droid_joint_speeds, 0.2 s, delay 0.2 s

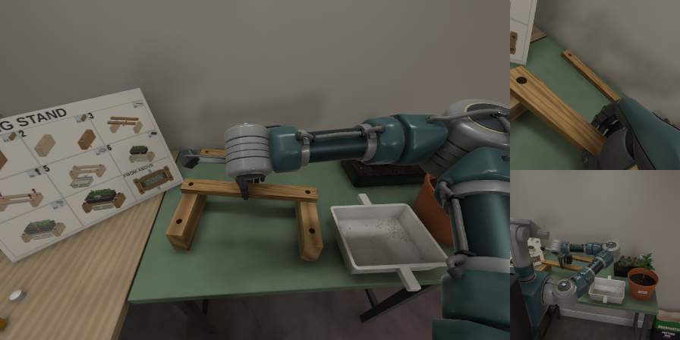R joints 102 31 -95 123 63 -89 95, 478 0 92, -1 -1 -100, 100 -5 -1, 33, tips 15 23 124, 21 72 125, 4 71 125, -13 69 122, -28 68 110. Torso joints 549. Base. Head -3 43. Camera 136 -7 475, 73 -4 -68, -5 -100 0

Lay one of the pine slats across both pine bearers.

[0.00, 0.00, 0.00, 0.00, 0.01, 0.00, -0.03, 0.81, 0.000, 0.000, 0.000, 0.000, 0.000, 0.000, 0.000, 0.000, 0.000, 0.000, 0.000, 0.000, 0.000, 0.000, 0.000, 0.000, 0.000, 0.000, 0.00, 0.00, 0.00]
